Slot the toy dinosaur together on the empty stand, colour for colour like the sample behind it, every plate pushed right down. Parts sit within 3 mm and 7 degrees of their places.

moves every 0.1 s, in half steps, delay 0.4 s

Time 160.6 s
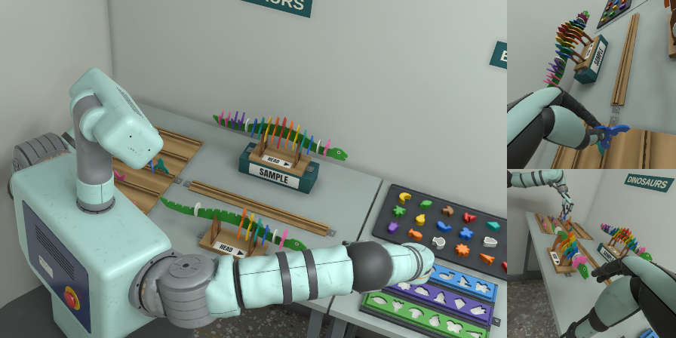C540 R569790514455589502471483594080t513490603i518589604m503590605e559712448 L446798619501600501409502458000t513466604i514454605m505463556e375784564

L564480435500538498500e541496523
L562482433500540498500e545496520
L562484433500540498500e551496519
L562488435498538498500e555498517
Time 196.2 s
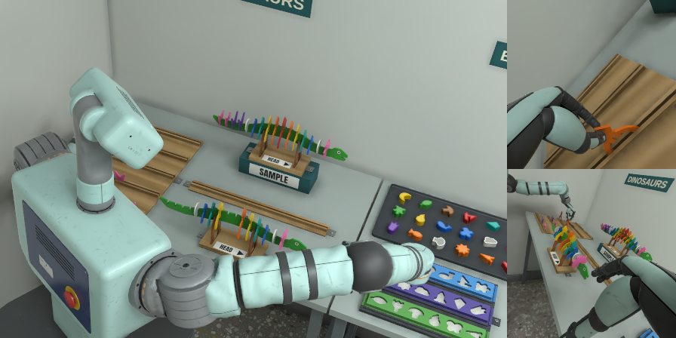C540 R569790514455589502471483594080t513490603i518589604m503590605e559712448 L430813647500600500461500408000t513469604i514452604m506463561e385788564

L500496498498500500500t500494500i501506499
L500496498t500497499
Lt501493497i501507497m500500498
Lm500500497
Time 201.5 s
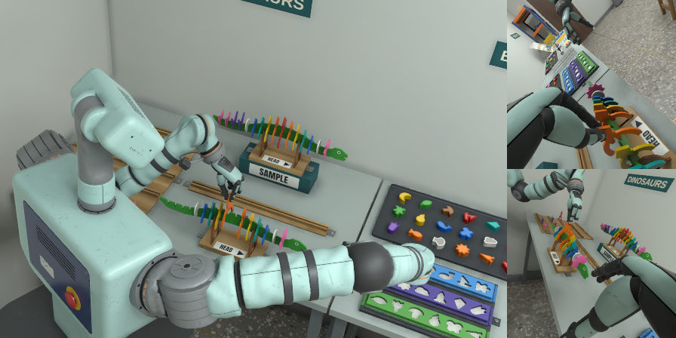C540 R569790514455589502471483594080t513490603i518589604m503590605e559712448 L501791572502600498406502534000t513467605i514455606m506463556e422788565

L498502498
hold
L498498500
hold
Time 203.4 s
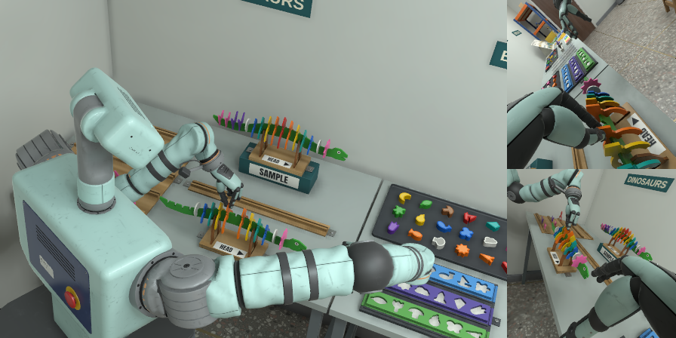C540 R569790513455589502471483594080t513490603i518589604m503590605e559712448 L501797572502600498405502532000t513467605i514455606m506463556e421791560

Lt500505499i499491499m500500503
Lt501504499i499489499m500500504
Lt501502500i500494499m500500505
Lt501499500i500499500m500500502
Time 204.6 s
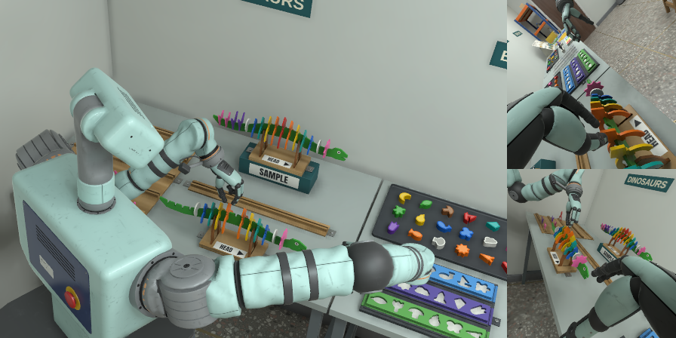C540 R569790513455589502471483594080t513490603i518589604m503590605e559712448 L501792572502600498405502532003t513472604i513449606m506464562e422788564

L425502560500472500500t500501500e440506504
L418504565500470502500e440506502
L416506568500468502500e439504498
L416508568500468502500e443504495
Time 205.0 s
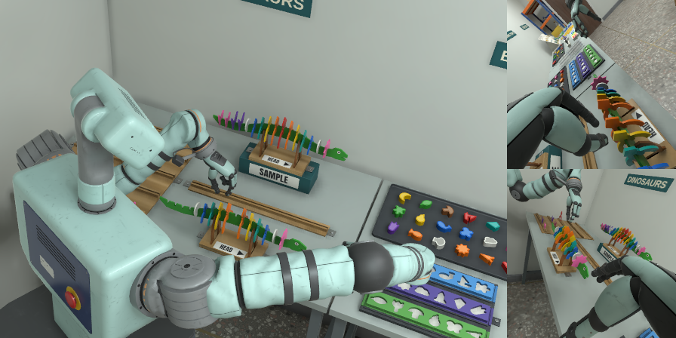C540 R569790513455589502471483594080t513490603i518589604m503590605e559712448 L495789577502600498403502524006t513474604i513447606m506463562e417789565

L416508568500468502500e447502493
L416508568500468502500e452500490
L416508568500468502500e458500489
L416510568502468502500e462500491
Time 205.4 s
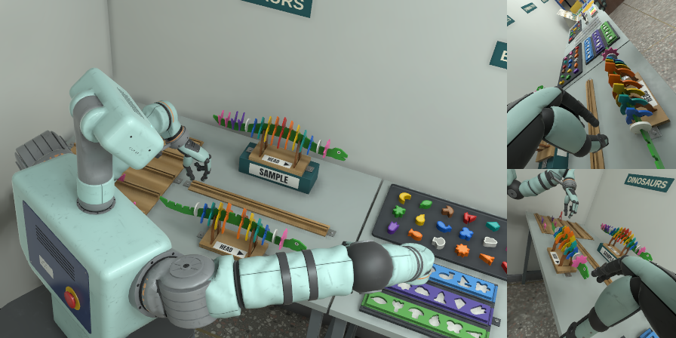C540 R569790514455589502471483594080t513490603i518589604m503590605e559712448 L478791591502600498400502501007t513474604i513447606m506463562e403790565

L416510568502468502500e467500492
L416510570500466502500e473496496
L416510568500466502500e477496497
L416510568500468502500e482496500
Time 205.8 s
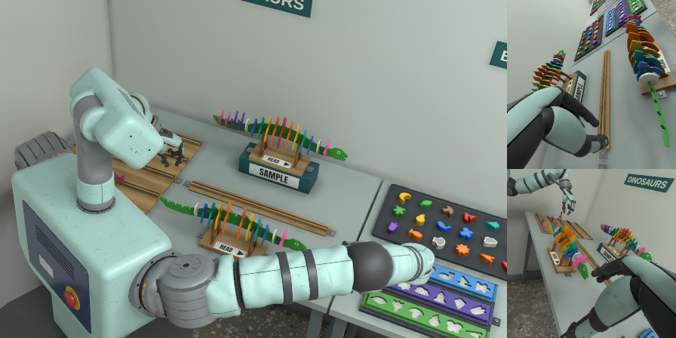C540 R569790514455589502471483594080t513490603i518589604m503590605e559712448 L459793607502600498403501477007t513474604i513447606m506463562e392790563

L418510567502468502500e486494504
L418510567502466502500e489492506
L416510568500468502500e491490511
L416510568500468502500e494488515
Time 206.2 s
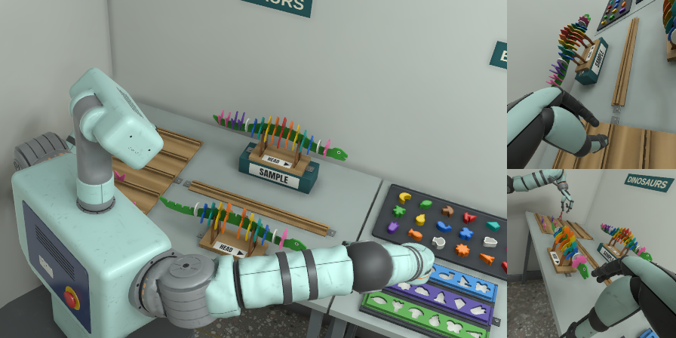C540 R569790514455589502471483594080t513490603i518589604m503590605e559712448 L440796622502600499412501453007t513474604i513447606m506463562e384790562

L418512567502466502500e494486517
L418512567502466502500e497482521
L420512565500470502500e497480525
L427512560502472502500
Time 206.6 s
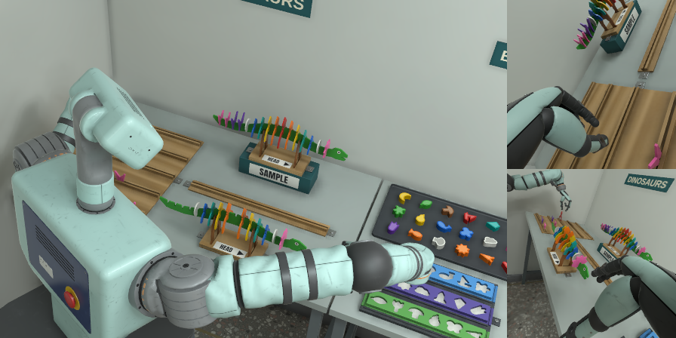C540 R569790514455589502471483594080t513490603i518589604m503590605e559712448 L419799639501600499428500431007t513474604i513447606m506463562e381787564

L438512553502474502500
L449508543500478502500
L462508531500484502500
L476508519502490502500
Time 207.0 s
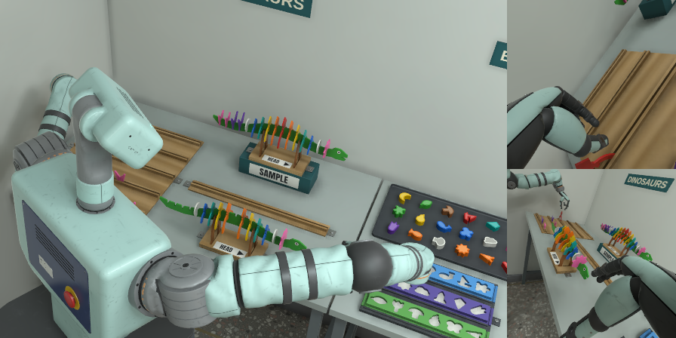C540 R569790514455589502471483594080t513490603i518589604m503590605e559712448 L403801653501600499444500417007t513474604i513447606m506463562e379784568

L487504510502494502500
hold
hold
hold
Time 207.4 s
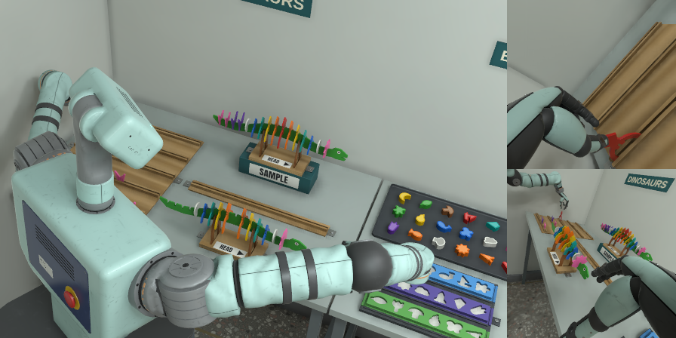C540 R569790514455589502471483594080t513490603i518589604m503590605e559712448 L391804663501600499459499409007t513475604i513447606m506463562e378779573

hold
hold
hold
hold
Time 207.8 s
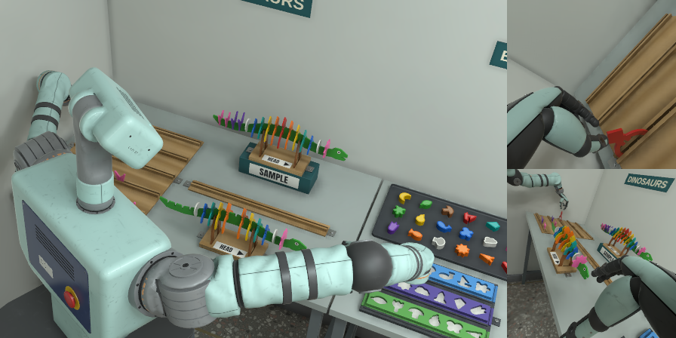C540 R569790514455589502471483594080t513490603i518589604m503590605e559712448 L390805664500600500461500408007t513475604i513447606m506463562e378779573

L501496496
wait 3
L500502498
L500508498t500497500i500503500
L500516498i500504499
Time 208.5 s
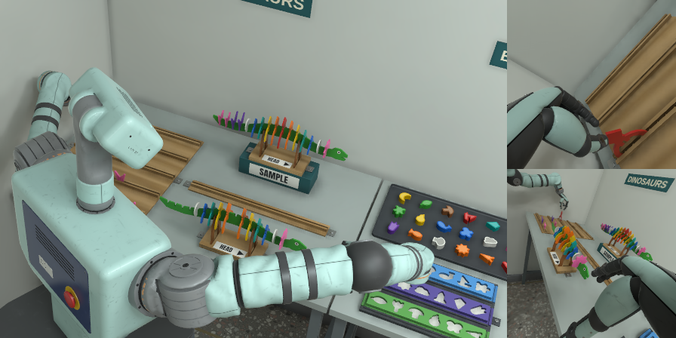C540 R569790514455589502471483594080t513490603i518589604m503590605e559712448 L390805664500600500461500408007t513475604i513447606m506463562e378779573

L500520498t501494499i501506498m500500498
L500518498t500499500i500501500m499500500
L497514496t500497499i500504499m500500499
L497506496t499501500i499499501m500500501
Lt500498500i500501500
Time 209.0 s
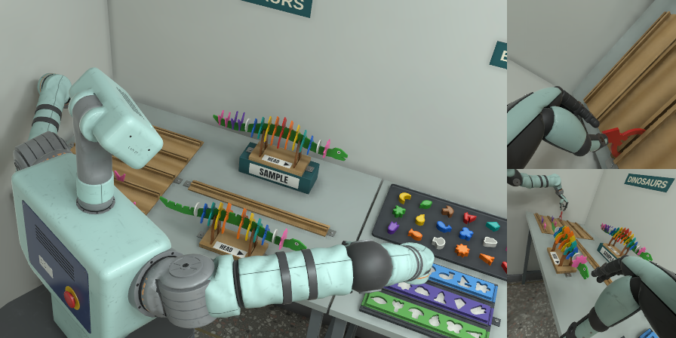C540 R569790514455589502471483594080t513490603i518589604m503590605e559712448 L390808664500600500461500408004t513473604i513449606m506463562e379779573

Lt500501501i500498501
Lt500499500i500501500
Lt500496500i500504500
hold
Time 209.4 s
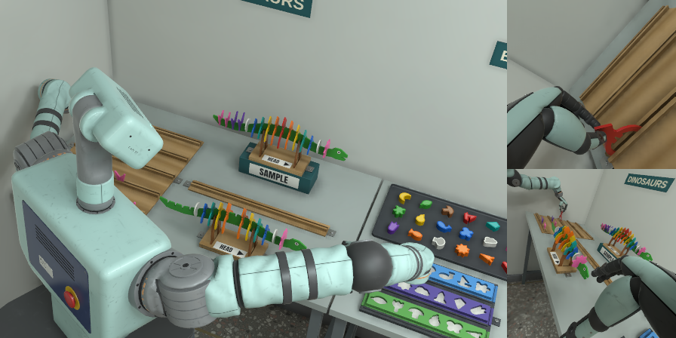C540 R569790514455589502471483594080t513490603i518589604m503590605e559712448 L390812664500600500461500408000t513470604i513452605m505463562e379780572

Lt500496500i501505500
Lt500499499i500502499
Lt500496498i501506498m500500498
Li501505498m500500497
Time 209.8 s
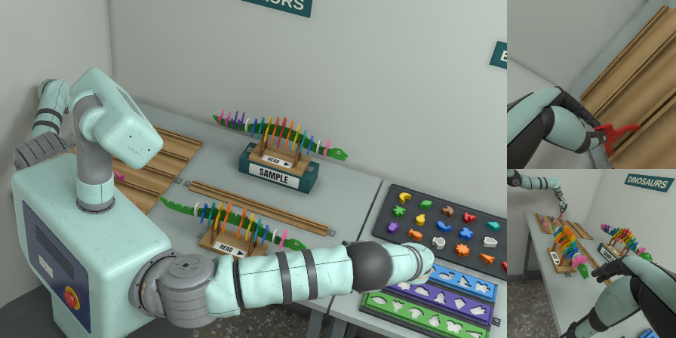C540 R569790514455589502471483594080t513490603i518589604m503590605e559712448 L390812664500600500461500408000t513468604i513453605m505463562e379780572

Lt501494498i501505498
Lm500500497
Lm500500497
hold
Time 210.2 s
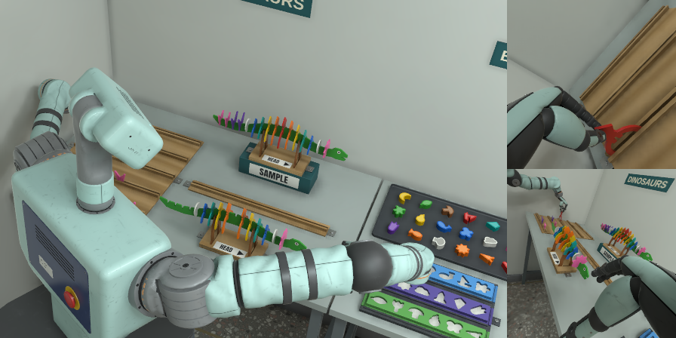C540 R569790514455589502471483594080t513490603i518589604m503590605e559712448 L390812664500600500461500408000t513468604i514455605m505463560e379780572

L500494498
L500482498
L501466496
L507462491500502500500
L514462486500506500500
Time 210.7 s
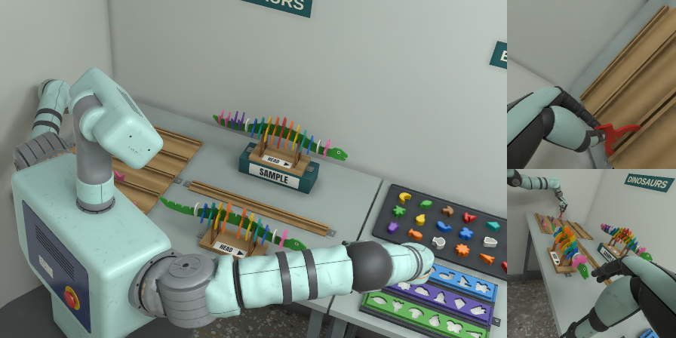C540 R569790514455589502471483594080t513490603i518589604m503590605e559712448 L390812664500600500461500408000t513468604i514455605m506463557e379780572

L529462474500512500500e507508495
L547464459500518500500
L563466445500524500500
L574466438500528500500
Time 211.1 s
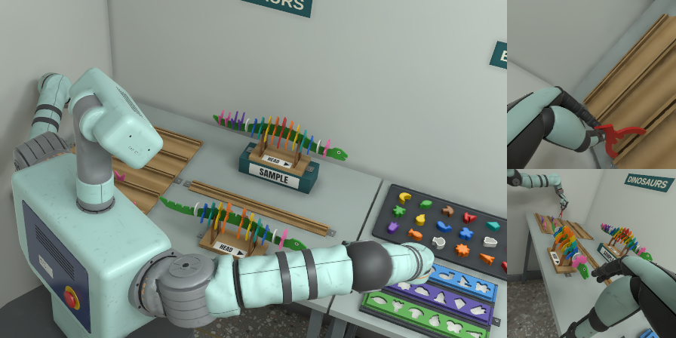C540 R569790514455589502471483594080t513490603i518589604m503590605e559712448 L391805663500600500460500408000t513468604i514455605m506463557e378780572

L580468433498532498500
L580468431498532498500e511512490
L582470431498532498500e513510492
L582472433498532498500e512506496
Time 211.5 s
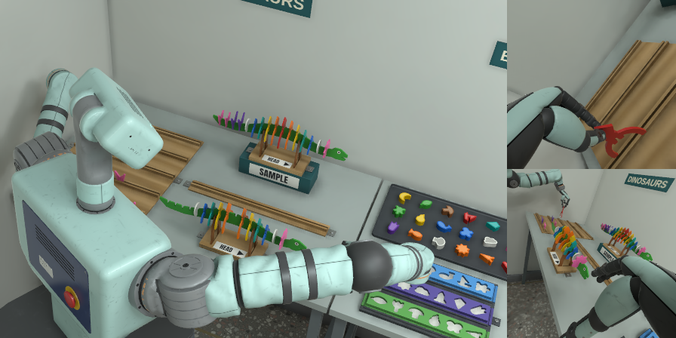C540 R569790514455589502471483594080t513490603i518589604m503590605e559712448 L403798654500600501447500415000t513468604i514455605m506463557e379782570

L582472433498534498500e510502503
L582472431498534500500e513500506
L582472431498532500500e515498510
L582472433498532498500e518494514
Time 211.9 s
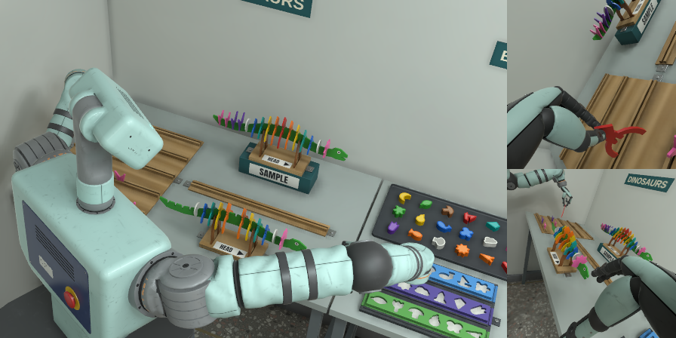C540 R569790514455589502471483594080t513490603i518589604m503590605e559712448 L421792639500600500428500430000t513468604i514455605m506463557e381785567

L582474433498532498500e520492517
L582474431498532498500e527492521
L582474431498534498500e533492524
L582474431498534498500e540488525
